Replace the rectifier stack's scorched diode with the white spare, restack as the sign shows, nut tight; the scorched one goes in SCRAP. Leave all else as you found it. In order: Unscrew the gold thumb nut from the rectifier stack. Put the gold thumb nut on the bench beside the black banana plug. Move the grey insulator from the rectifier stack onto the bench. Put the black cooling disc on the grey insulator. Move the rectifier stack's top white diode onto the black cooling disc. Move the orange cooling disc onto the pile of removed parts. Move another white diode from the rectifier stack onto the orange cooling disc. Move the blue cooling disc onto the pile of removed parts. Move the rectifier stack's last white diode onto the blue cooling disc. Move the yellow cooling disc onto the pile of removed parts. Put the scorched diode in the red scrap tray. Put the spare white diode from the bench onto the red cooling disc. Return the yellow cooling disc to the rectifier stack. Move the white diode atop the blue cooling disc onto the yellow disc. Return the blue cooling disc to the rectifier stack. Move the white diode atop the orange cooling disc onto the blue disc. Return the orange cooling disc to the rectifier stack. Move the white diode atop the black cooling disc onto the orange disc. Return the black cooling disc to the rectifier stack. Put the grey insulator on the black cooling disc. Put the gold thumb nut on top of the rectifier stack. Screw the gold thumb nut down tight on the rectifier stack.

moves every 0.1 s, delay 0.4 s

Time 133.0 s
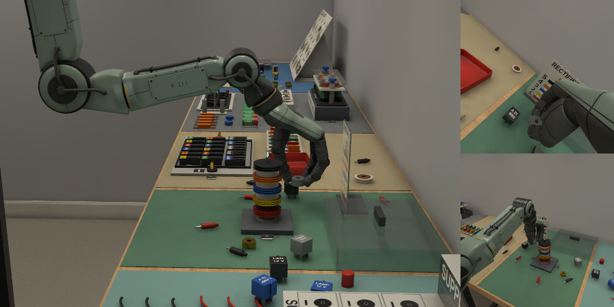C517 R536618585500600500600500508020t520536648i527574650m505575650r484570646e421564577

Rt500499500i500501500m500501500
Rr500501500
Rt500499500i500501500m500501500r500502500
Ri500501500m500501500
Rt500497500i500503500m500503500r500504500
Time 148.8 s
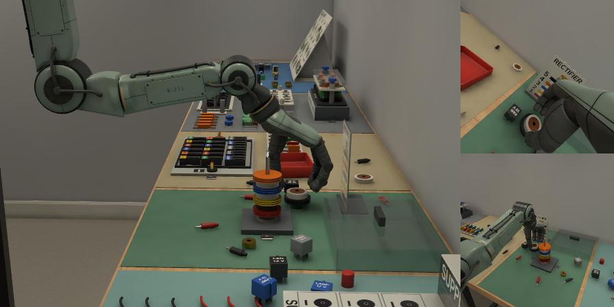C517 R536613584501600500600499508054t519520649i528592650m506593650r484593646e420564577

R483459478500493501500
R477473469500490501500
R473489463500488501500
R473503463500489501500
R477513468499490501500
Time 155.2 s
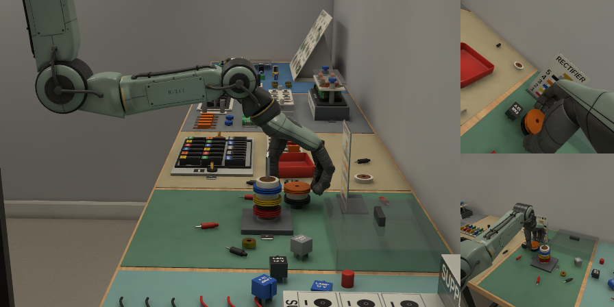C517 R536619584500600500600500509062t520515649i527597650m505596650r484597645e420564577

R496448495500498501500t499501500m500499500r500499500
R493449490500497501500i500499500r500499500
R487455483500495500500t500507499i500496499m500496499
R482462475500492500500t500501500i500498500m500499500
R475477467500489501500t500502500
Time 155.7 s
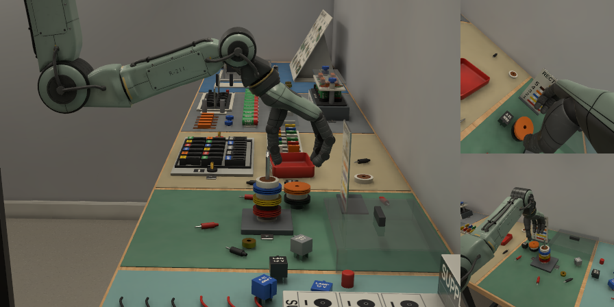C517 R535597583501600500600499510057t520519649i527594650m505596650r484594645e422564577

R471493462500488501500t500498500m500499500
R473507465500489501500m500499500
R479516471500491500500
R488527483500495500500
R495536494500498501500
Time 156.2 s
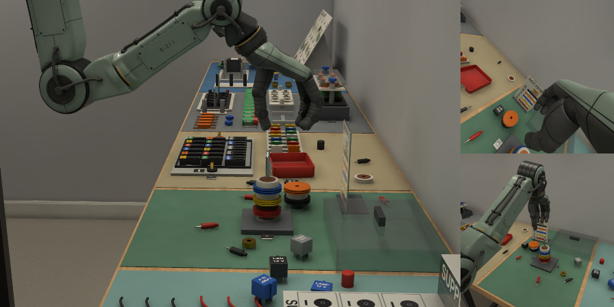C517 R524581568501600500597499525053t519521649i527592650m505594650r484593645e422564575

R499540500
R500538500
R500529500
R500518500
R500508500
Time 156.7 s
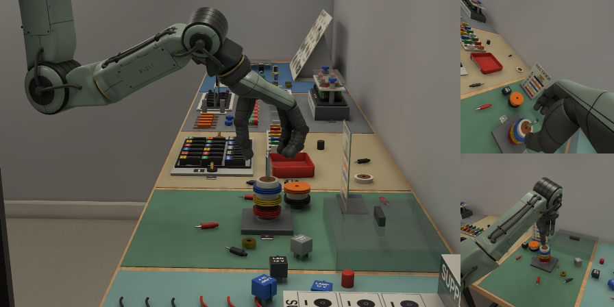C517 R518597560501600501594499534053t519520648i527592650m505593650r484593645e415565576

hold
hold
Rt500501500i500498500m500499500r500499500
Rt500505500i500494500m500495500r500495500
Rt500508500i500491500m500492500r500492500
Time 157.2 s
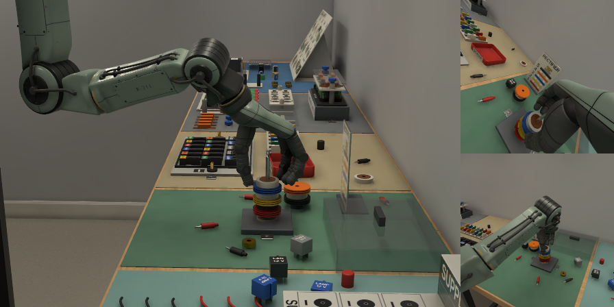C517 R518606560501600500594499534053t520520648i527592650m505593650r484593645e413565577

Rt500511500i500489500m500490500r500489500
Rt500510500i500494500m500490500r500490500
Rt500498500i500498499m500501500r500496500
Rt500504499i500495498m500500499r500497500
Rt501512497i499491497m500498498
Rt501517496i499488497m500495498
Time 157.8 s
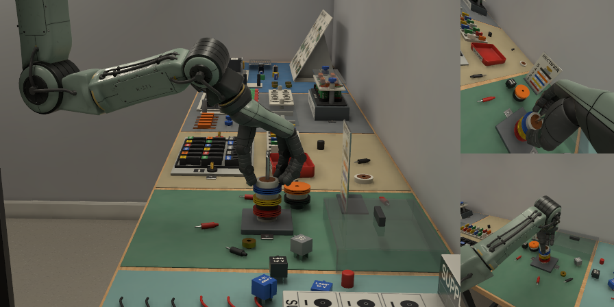C517 R519606560501600500594499534037t520528649i527584651m505584650r484582645e413565577

hold
Rt501516496i500487497m501494499r500498500
hold
hold
R500490500
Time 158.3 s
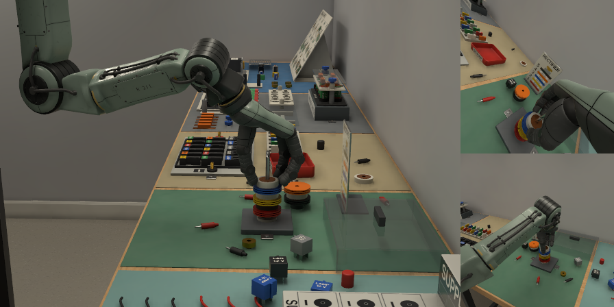C517 R519606560501600500594499534035t519530648i527583650m505585649r484579645e413565577

R500480500
R500468500
R500461500
R501461502500501500500
R504467506500502500500
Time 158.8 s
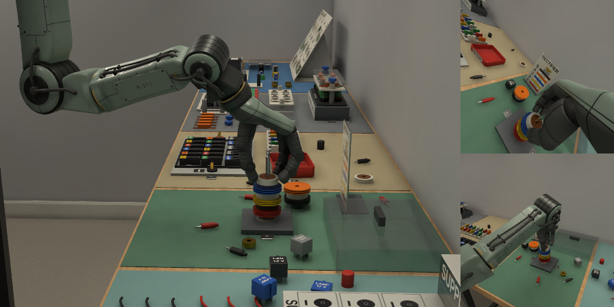C517 R519602560501600500594499534035t519530648i528583650m505584650r484577645e414565577

R513475517500505501500
R522485530500509501500t502516497i499490498m500492498r500499500
R528497537500511500500
R529507538500512500500
R524523532501510499500
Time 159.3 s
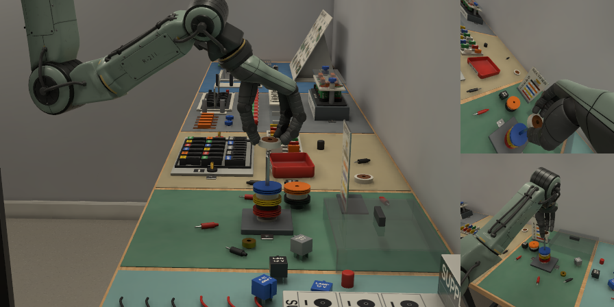C517 R520584562502600500595499531032t519531648i528580649m505584650r484577645e418565575

R518537524501508499500
R511547515500505499500
R506549508500503499500
R502546503
R500539501
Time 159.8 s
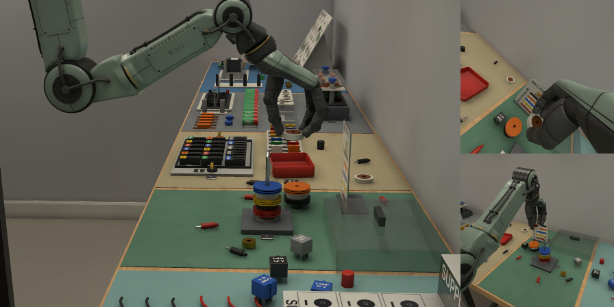C517 R534591582500600500599500511032t520530648i527580650m505583650r484576645e424564577

R499527499
R499515499t500512497i500492498m500495498
R499506499t500504499i500497499m500498499
Rt500499500i500501500m500501500
Rr500501500
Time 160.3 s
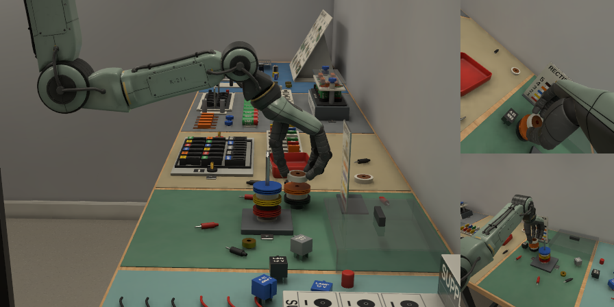C517 R536613584500600500600500508032t520530648i527580650m505583650r484576645e420564577

Ri500501500m500501500r500502500
R500501500t500499500i500501500m500501500
Rt500497500i500503500m500503500r500504500
Rt500494500i500507500m500506500r500508500
Rt500495500m500504500r500510500
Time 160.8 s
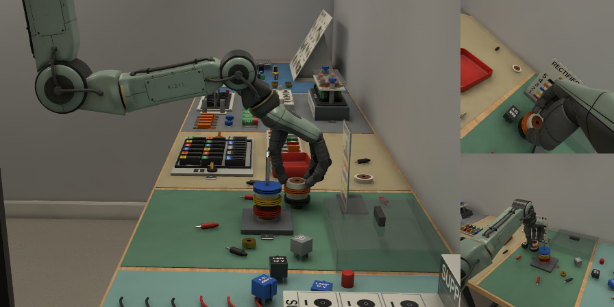C517 R536614584501600500600499508036t520528649i528581650m505585650r484577645e420564577

Rt499498500m501501500r500508500
hold
hold
R500488500t500497500i500503500m500503500r500504500
R500474500t500493500i500507500m500507500r500507500
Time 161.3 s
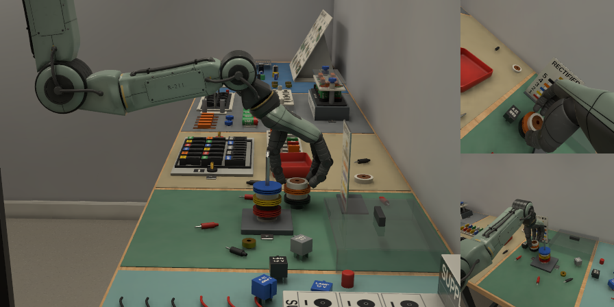C517 R536614584501600500600499508047t520523649i528588650m505590650r484588645e420564577

R499461498t500490500i500510500m500510500r500510500
R497453496500499500500
R494449492500497500500
R489451486500495501500
R482462476500492501500
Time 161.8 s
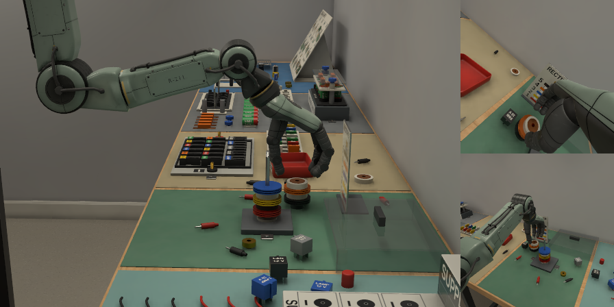C517 R536604584501600500600499508058t519518649i528595650m505595650r484595645e421564577

R477474467500490501500
R472490462500488501500
R471502461500488501500
R478515470500491502500
R486524482500494502500
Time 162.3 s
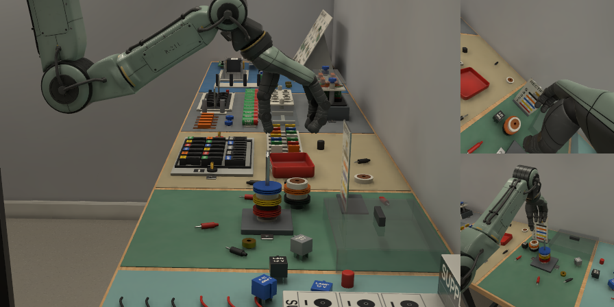C517 R528582574502600500598498520066t519514649i528599650m505599650r484599645e423564575

R494535492499497501500
R499542498
R499543500
R499540500
R500530500
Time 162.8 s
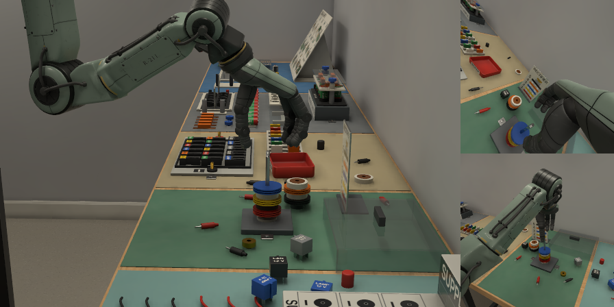C517 R519591560500600500594500534066t519514649i528599650m505599650r484599645e417565575

R500518500
R500508500
hold
hold
Rt500503500i500498500m500498500r500498500
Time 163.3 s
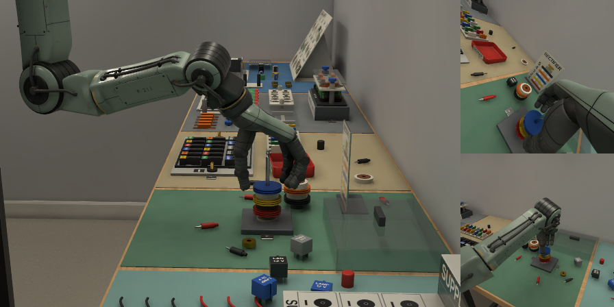C517 R519609560500600500594500534066t519514649i528599650m505599650r484599645e413565577

Rt500507500i500494500m500495500r500495500
Rt500510500i500491500m500492500r500491500
Rt500511500i500489500m500490500r500490500
Rt500501500i500499500m500499500r500494500
Rt501505499i499497499m500499499r500497500
Rt501513498i499494499m500498499
Rt501518497i499490499m500495499
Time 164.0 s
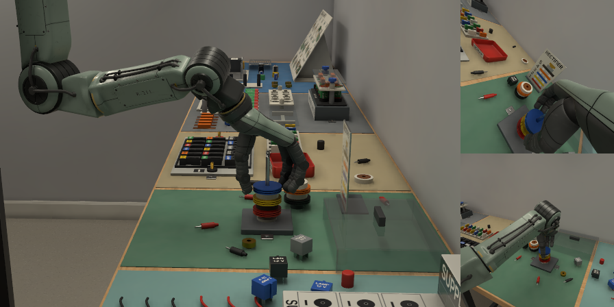C517 R519610560500600500594500534053t519521649i528592650m505593650r484593645e413565577

Rt501516497
R500500500t501517497i500487498m500493499r500497500
Rm500492499r500496500
hold
hold
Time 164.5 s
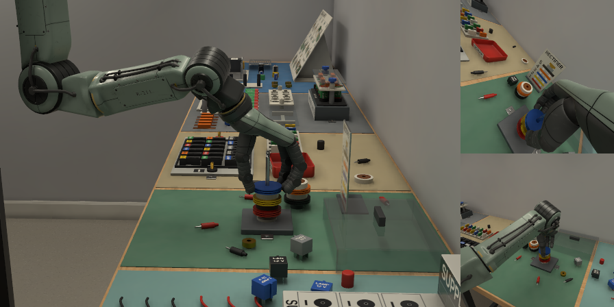C517 R518610560500600500594500534047t520525648i527591650m505592650r484588645e413565577

R500491500
R500480500
R500467500
R500459500
R500457500
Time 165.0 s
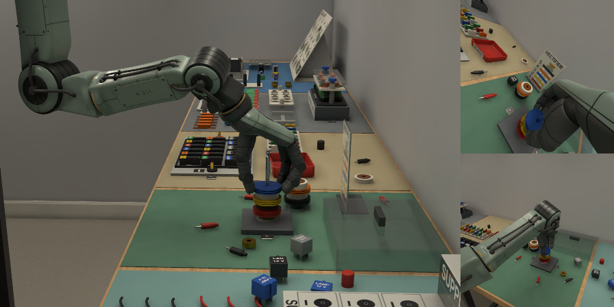C517 R518609560500600500594500534047t520525649i527590650m505591650r484585645e413565577

R501460502
R509468511501504500500
R518478523501508501500
R525490533500510501500
R530500539500512500500
